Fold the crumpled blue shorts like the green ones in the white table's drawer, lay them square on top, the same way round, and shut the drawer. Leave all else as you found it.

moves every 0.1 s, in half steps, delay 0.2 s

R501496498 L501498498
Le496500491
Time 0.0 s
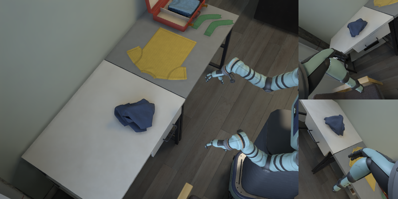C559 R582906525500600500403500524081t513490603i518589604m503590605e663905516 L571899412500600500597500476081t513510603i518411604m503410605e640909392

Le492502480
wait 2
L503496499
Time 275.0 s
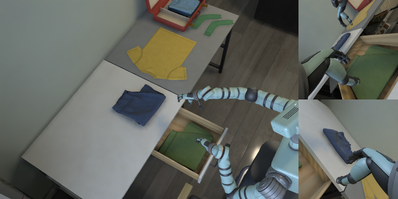C559 R534931503480598507408479533054t513506605i518572606m503573605e636909501 L554941435486598514568520429054t512494604i518427605m503427605e595953362

R506502494 L423486538501496503500
R506504492 L423486538501496503500
R508506493500502500500 L423488538502496501500
R508508493 L422490540502496501500
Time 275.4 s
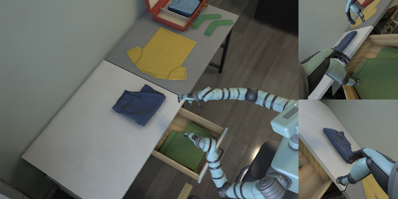C559 R534932502481598507408479534054t513506605i518572606m503573605e637910501 L536938444486598514570520431054t512494604i518427605m503427605e584944369

R507508490 L422492540501496503500
R507508490 L424492541501496503500
R509510491500502500500 L426494540501496503500
R508508493 L440496532501496503500
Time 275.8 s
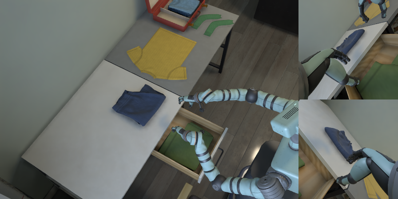C559 R535935501481598507409479535054t513506605i518572606m503573605e638912501 L519936453486598514572520434054t512494604i518427605m503427605e575933376

R506504494 L456498522
R505500496 L477500513
hold
hold
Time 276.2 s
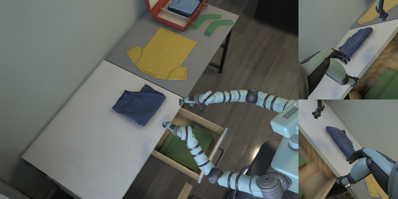C559 R536937500481598508409479535054t513506605i518572606m503573605e638913500 L508935458485598514573520435054t512494604i518427605m503427605e571925381

hold
hold
hold
L504498500
L504498500
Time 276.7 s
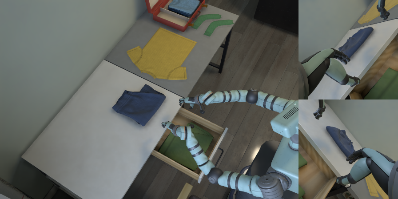C559 R536937500481598508409479535054t513506605i518572606m503573605e638913501 L508936458484598514573521435054t512494604i518427605m503427605e571925381

hold
hold
B502500500
B510500500
B522500500
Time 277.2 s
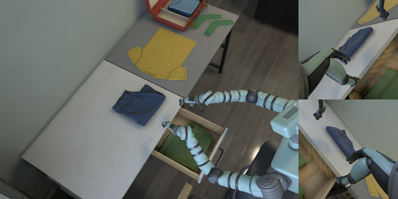C559 R536937500481598508409479535054t513506605i518572606m503573605e638913501 L508936459484598514573521435054t512494604i518427605m503427605e571926381

L496504503 B534500499
B543500499
B549500500
B551500500
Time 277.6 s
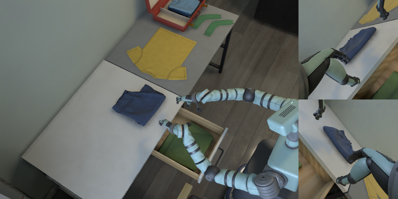C559 R527937506481598508409479536054t513506605i518572606m503573605e626913508 L499936465484598514573521435054t512494604i518427605m503427605e560925389

B551500499
B547500499
B540500500
B530500500
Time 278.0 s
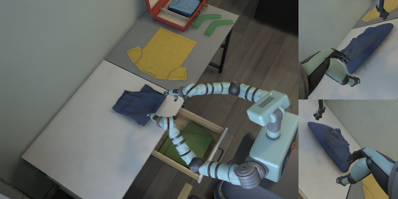C559 R508937518481598508409479536054t513506605i518572606m503573605e608913520 L480936477484598514573521435054t512494604i518427605m503427605e541926400

R507492495 B519500500
hold
hold
hold
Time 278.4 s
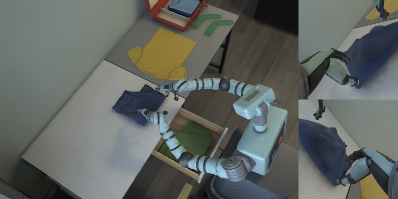C559 R498937524481598507409480536054t513506605i518572606m503573605e600914525 L470937483485598514573521435054t512494604i518427605m503427605e533926405

hold
hold
hold
hold
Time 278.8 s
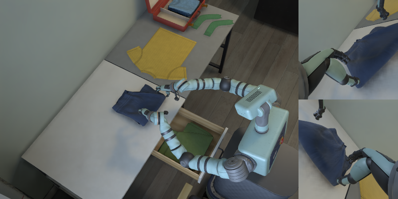C559 R499937523481598508409479536054t513506605i518572606m503573605e600913524 L471936482484598514573521435054t512494604i518427605m503427605e533926405

hold
hold
hold
R501504498 L501504498
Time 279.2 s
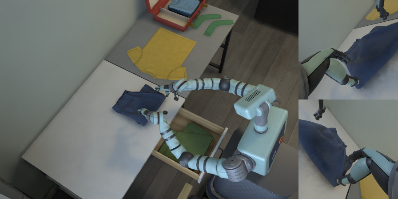C559 R499937524481598508409479536054t513506605i518572606m503573605e600913524 L470936483484598514573521435054t512494604i518427605m503427605e533926405

R501510498 L499510497
R501516498 L499518497
R500522496 L499524497
R500526496 L497528496
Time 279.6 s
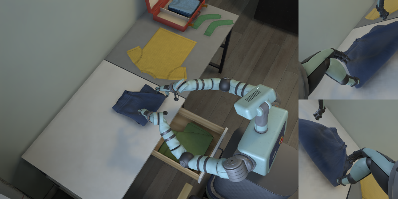C559 R498939524481598508409479536054t513506605i518572606m503573605e601914524 L470938483484598514573521435054t512494604i518427605m503427605e534927404

R499526497 L496528498
R500526500 L498528499
R500526500 L500528500
R500526500 L499526502
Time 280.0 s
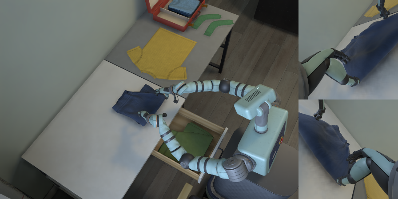C559 R498945523481598508409479536054t513506605i518572606m503573605e601917522 L469945482484598514573521435054t512494604i518427605m503427605e535928403

R500526500 L497526501
R500520500 L498520499
R500514500 L500514500
R500506500
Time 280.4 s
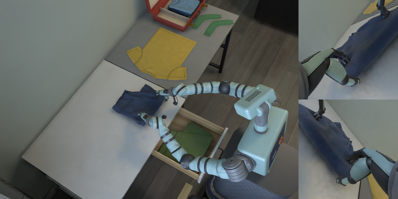C559 R497952523481598508409479536054t513506605i518572606m503573605e601919521 L468952483484598514573521435054t512494604i518427605m503427605e535929403

hold
R503498499 Lm500500501
hold
hold
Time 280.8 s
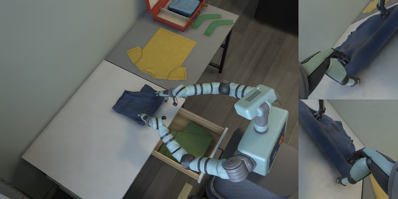C559 R497953524481598508409479536054t513506605i518572606m503573605e601919520 L468953483484598514573521435054t512494604i518427605m503427605e535929403

L501500498
R501500498
hold
Rt500502500i500498500m500497500 Lt500497500i500502500m500503500
Rt500503500m500499500 Lt500496500m500501499
Rt501514499i500492499m500495499 Lt501485499i499509500m500505499
R502498501t502526496i500484498m500491498 Lt502474496i499516498m500508498
Rt502531492i500479496m500488497 L503498499t502473494i499518497m500510498
R503496499t499491501i500505501m500501501 Lt499510501i501497500m500499501
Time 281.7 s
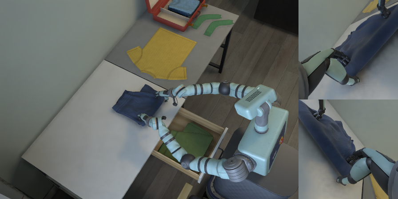C559 R497954524481598507409480536042t513514604i518567605m503569605e601919520 L468953483484598514573521435041t513485604i517432605m504431605e535929403

Rt499479503i500512502 L504498497t498521503i501491501m500495502
Rt499474502i500514501 Lt498524502i501489501m500494502
R501498498t500490500i500509500 Lt500509500m500496501
Rt500498500i500503500 Lt500505500i500498500
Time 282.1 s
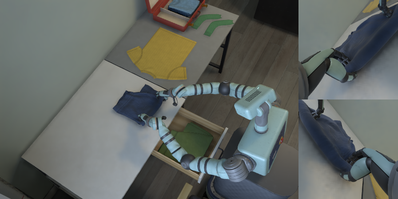C559 R497953524481598508409479536041t513513605i518567606m503567605e601919520 L468953483484598514573521435041t513487605i518433605m504433605e535929403

R501500498t500503500i500498500m500497500 Lt500496500i500502500m500502500
Rt500506500i500494500m500496500 Lt500495500i500504500m500505500
Ri500496500 Lt500495500i500505500
Rt500505500i500496500 Li500505500m500504500
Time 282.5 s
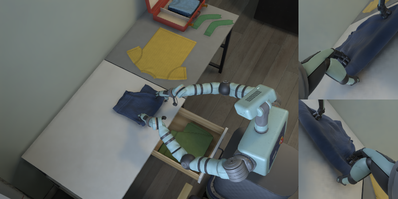C559 R497953524481598508409479536047t513509604i518571606m503567605e601919520 L468953483484598514573521435047t512490605i518430606m504432606e535929403

Rt500502500i500498500 Lt501495500m500503499
Rt501510499i500493499m500495499 Lt501483497i499510498m500507498
Rt501519496i500487498m500492498 Lt502474493i499517496m500510497
R503500499m500492498 L503500499t501482495i500512497m500509498
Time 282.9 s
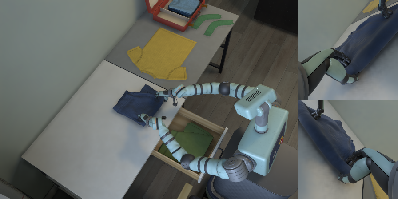C559 R497954524481598508409479536040t513513604i518567606m503565605e600919520 L468953483484598514573521435039t513486605i518434606m504435606e535929403

Rt500505499i500495499m500495499 Lt500494499i500506500m500506500
Rt500498501i500499500m500497500 Lt500502501i500502500
Rt500496502m500498501 L501500498t499503501i500502500m500503500
R501500498t500496502i500501501 Lt499503501i500501500m500503500
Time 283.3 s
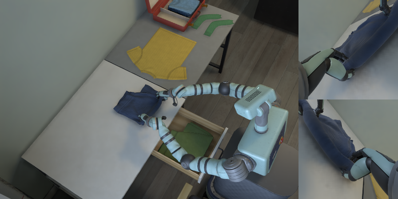C559 R497954524481598508409479536018t513527602i518558604m503558604e601919520 L468953483484598514573521435015t514470602i517443604m504442605e535930403

R501502498 Lt499502501m500502500
Rm500498500 Lt499502501i500499501
Ri500499500m500497500
Lt500501500
Ri500500501
Rt500499500i500501500m500499500 Lt500501500m500501500
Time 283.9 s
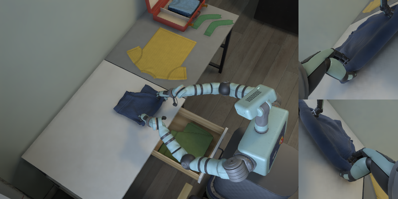C559 R497954524480598508409479536023t513522604i518558605m503557605e601919520 L468953483484598514573521435023t513478604i517442605m504443605e535929403

Rt499502500i500498500m500498500 Lt500498500i500502500m500502500
Rt500504499i500497499 L501502498t500496499i500503499
Rt501512497i500492498m500496498 Lt501486496i500509497m500505498
Rt502518494i500487496m500493497 L501500498t502477492i500515495m500508497
Rt502520492i499486495m501492497 Lt502475490i500517494m500509496
Rt502524489i499482493m501490497 Lt502477490i499517494m500509497
Ri499482493 Lt502479490i499518493m500509497
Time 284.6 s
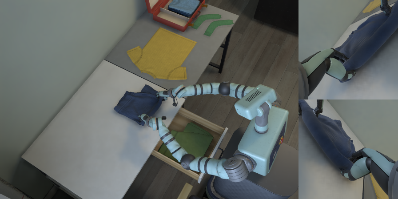C559 R497954524480598508409479536010t514531602i518554604m503554604e601919520 L468953483484598514573521435009t514468602i518446604m503446604e535929403

Rt502520490m500491497 L503502499i499519493m501510497
Rt502521489i500481493m500490496 Lt503479489i499520492
Lt503478489m500511496
Rt502522489i499480492m500489496 Li499521492m500511496
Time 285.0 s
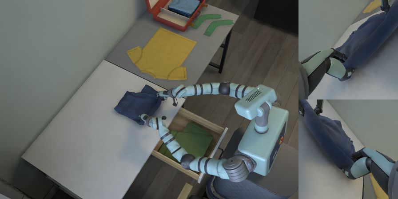C559 R497954523480598508409479536006t514534601i518553604m504553604e600919520 L468953483484598514573522435007t514466602i518446604m504447604e535929403

hold
Lt503477488m501511496
Rt503523488i501480492m501489496
Li501521491m501512495
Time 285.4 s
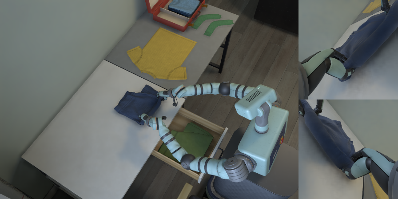C559 R497954523480598508409479536006t514534602i516552604m503552604e600919520 L468953483484598514573522435007t514466602i516447605m503447605e535929403

L501504498
Rt501525487m500488495
Ri492483493 Lt503476488
R503502499 L501502498
R504498497i493482492 L503496495499498497500
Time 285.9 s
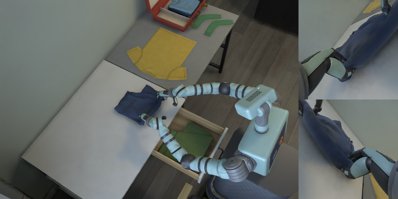C559 R497954524480598508409479536005t517533602i525549604m503551605e600919520 L468953483484598514573522435006t514466602i514448604m504448605e535929403

R507492495i496480491m502488495 L505490491
R510482490 L508484486t503476487
R511478483501502498500t502526486 L510480481i503521491
R515482476 L512482473
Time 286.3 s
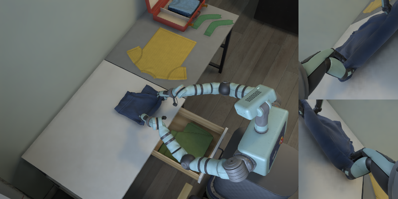C559 R497952523480598508409479536004t514534602i520550605m503551605e601920521 L469952482485598514573521435005t514466602i514448604m504449605e535930402

R515490472i498480491m500488495 L514490469
R513494471 L512494468
R512494470 L512496470
R510496469 L510496469
